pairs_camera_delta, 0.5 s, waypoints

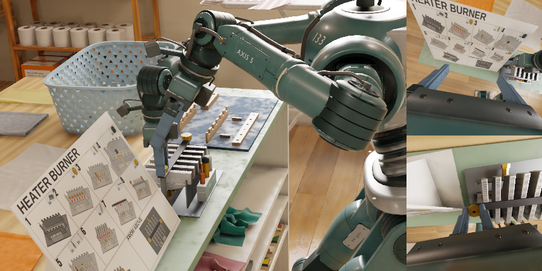R -93 73 1542, 5 92 39, 16 -39 90, 24. L -65 -14 1238, -41 79 46, 25 -39 88, 110. Base. Camera 792, -5 -92 -40

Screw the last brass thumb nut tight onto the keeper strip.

R: position x=+0 y=+1 z=+3 rotation rx=+2.9 ry=+53.5 rz=+22.6 grip=-24 | L: position x=+0 y=+0 z=+1 rotation rx=+0.0 ry=+0.0 rz=-0.1 | base forward=+0 left=+0 turn_left=+0.0
